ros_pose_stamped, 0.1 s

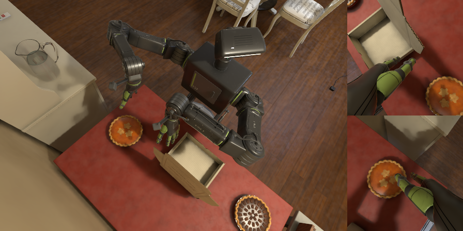R 408 -157 219, 9 65 -75, 9 -76 -64, 43, tips 69 88 87, 33 140 101, 6 152 104, -22 143 99, -48 119 87. L 412 -29 215, 10 -65 -75, -7 -76 65, 44, tips 69 -87 87, 34 -140 100, 6 -153 103, -23 -143 99, -48 -119 88. Base. Camera 644 163 1005, -37 -20 -91, -65 75 10
right_pose: {position: {x: 0.4075, y: -0.1568, z: 0.2193}, orientation: {x: -0.936, y: -0.025, z: -0.058, w: 0.345}}
right_gripper: {position: 0.0434}
right_thumb: {thumb_x: 0.0690, thumb_y: 0.0877, thumb_z: 0.0865}
right_index: {index_x: 0.0335, index_y: 0.1401, index_z: 0.1007}
right_middle: {middle_x: 0.0057, middle_y: 0.1520, middle_z: 0.1041}
right_ring: {ring_x: -0.0224, ring_y: 0.1431, ring_z: 0.0988}
right_little: {little_x: -0.0482, little_y: 0.1193, little_z: 0.0873}
left_pose: {position: {x: 0.4124, y: -0.0288, z: 0.2146}, orientation: {x: 0.936, y: -0.017, z: 0.062, w: 0.346}}
left_gripper: {position: 0.0441}
left_thumb: {thumb_x: 0.0691, thumb_y: -0.0875, thumb_z: 0.0869}
left_index: {index_x: 0.0336, index_y: -0.1404, index_z: 0.1003}
left_middle: {middle_x: 0.0058, middle_y: -0.1528, middle_z: 0.1031}
left_ring: {ring_x: -0.0227, ring_y: -0.1434, ring_z: 0.0986}
left_little: {little_x: -0.0485, little_y: -0.1190, little_z: 0.0880}
base: {forward: 0.0000, left: 0.0000, turn_left: 0.000}

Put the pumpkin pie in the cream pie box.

right_pose: {position: {x: 0.4114, y: -0.1904, z: 0.2069}, orientation: {x: -0.935, y: -0.016, z: -0.035, w: 0.353}}
right_gripper: {position: 0.0348}
right_thumb: {thumb_x: 0.0694, thumb_y: 0.0883, thumb_z: 0.0864}
right_index: {index_x: 0.0325, index_y: 0.1341, index_z: 0.1067}
right_middle: {middle_x: 0.0057, middle_y: 0.1410, middle_z: 0.1141}
right_ring: {ring_x: -0.0214, ring_y: 0.1361, ring_z: 0.1068}
right_little: {little_x: -0.0472, little_y: 0.1143, little_z: 0.0923}
left_pose: {position: {x: 0.4152, y: -0.0934, z: 0.2033}, orientation: {x: 0.935, y: -0.009, z: 0.042, w: 0.351}}
left_gripper: {position: 0.0346}
left_thumb: {thumb_x: 0.0692, thumb_y: -0.0875, thumb_z: 0.0869}
left_index: {index_x: 0.0327, index_y: -0.1344, index_z: 0.1063}
left_middle: {middle_x: 0.0058, middle_y: -0.1408, middle_z: 0.1141}
left_ring: {ring_x: -0.0217, ring_y: -0.1374, ring_z: 0.1056}
left_little: {little_x: -0.0465, little_y: -0.1130, little_z: 0.0931}
